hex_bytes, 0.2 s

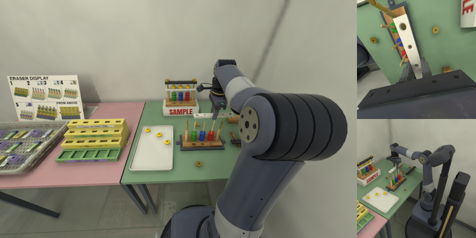R 177 375 468, 0 100 0, -5 0 100, 23. Base. Camera 539, 0 65 76, 100 0 0

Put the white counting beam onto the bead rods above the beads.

9A676C7207FE810815D60800800800
